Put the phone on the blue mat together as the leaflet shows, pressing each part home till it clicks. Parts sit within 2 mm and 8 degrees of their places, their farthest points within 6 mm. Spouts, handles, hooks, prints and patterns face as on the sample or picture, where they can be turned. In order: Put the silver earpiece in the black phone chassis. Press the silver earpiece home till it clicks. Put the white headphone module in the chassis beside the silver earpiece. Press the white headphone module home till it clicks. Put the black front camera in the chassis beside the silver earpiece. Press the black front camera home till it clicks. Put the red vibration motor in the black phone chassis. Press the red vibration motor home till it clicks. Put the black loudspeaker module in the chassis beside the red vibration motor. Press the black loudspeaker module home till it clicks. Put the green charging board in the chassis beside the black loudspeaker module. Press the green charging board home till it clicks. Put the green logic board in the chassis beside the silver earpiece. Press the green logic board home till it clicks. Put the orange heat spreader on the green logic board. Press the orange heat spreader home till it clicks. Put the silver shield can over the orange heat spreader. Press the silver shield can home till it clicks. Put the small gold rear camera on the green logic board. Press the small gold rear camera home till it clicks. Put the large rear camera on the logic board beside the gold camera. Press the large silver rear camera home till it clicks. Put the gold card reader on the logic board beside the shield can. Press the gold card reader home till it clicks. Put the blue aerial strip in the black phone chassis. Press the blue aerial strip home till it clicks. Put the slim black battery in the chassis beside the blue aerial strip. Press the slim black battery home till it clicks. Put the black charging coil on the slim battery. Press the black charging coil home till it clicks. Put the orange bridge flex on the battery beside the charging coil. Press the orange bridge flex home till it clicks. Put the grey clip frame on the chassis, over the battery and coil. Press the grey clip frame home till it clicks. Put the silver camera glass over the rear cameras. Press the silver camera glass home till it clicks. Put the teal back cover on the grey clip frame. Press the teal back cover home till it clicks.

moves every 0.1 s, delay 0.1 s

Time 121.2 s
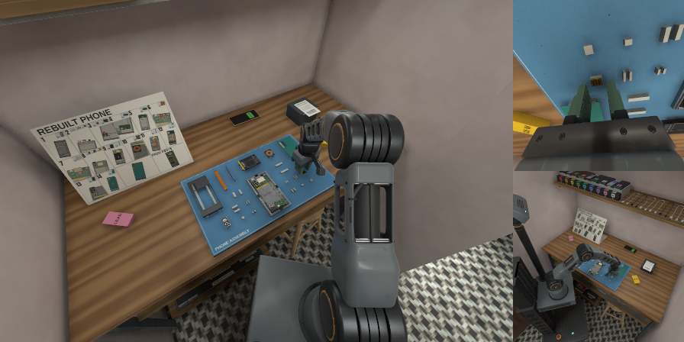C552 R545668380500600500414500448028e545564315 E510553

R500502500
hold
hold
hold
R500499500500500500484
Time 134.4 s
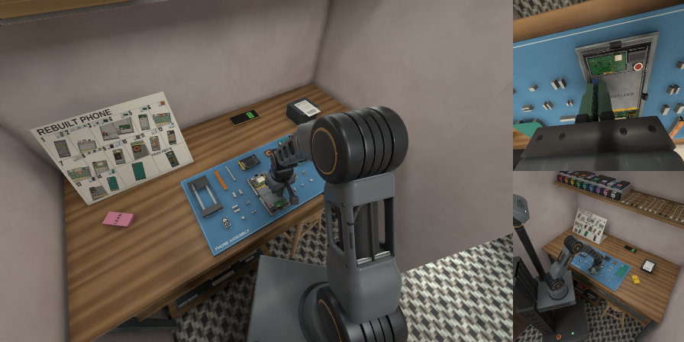C552 R518668352500600500414500448005e532552301 E510553

hold
hold
R500501500500501500510
R500501500500501500505
hold
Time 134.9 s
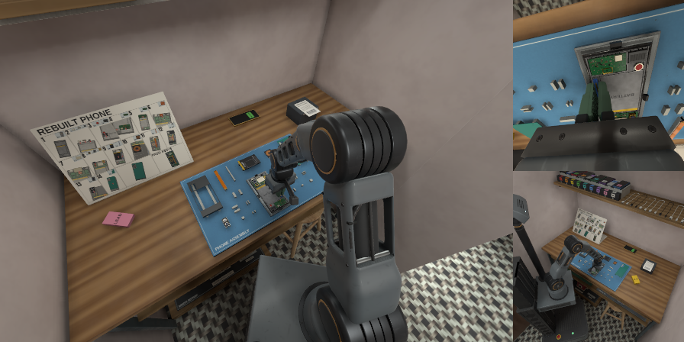C552 R518668352500600501414500449005e532552301 E510553

R500500500
hold
hold
hold
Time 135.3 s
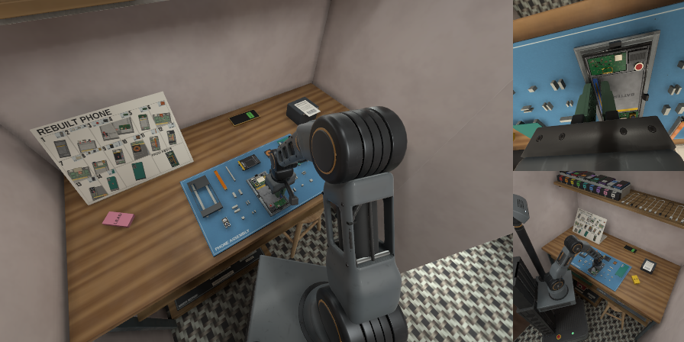C552 R518668352500600500414500449010e532552301 E510553

hold
R500499500
R500496499
R501495500
R503496502
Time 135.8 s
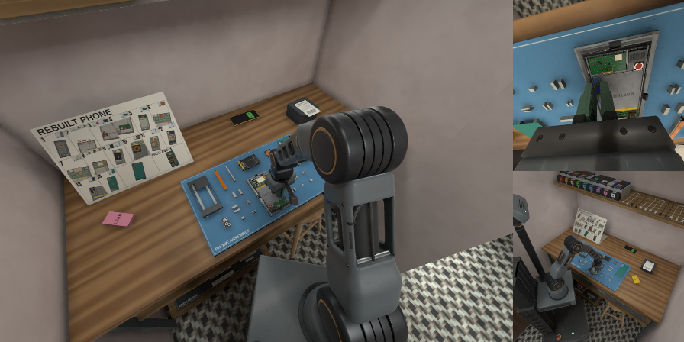C552 R518666352500600500414500449010e532551300 E510553

R505498503
R505500503
R504502502
R502503501
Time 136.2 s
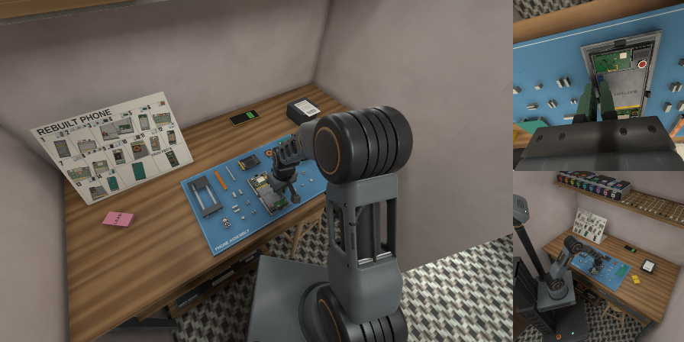C552 R520666353500600500414500449010e533551301 E510553

R501504500
R500505500
R500505500
R500507500
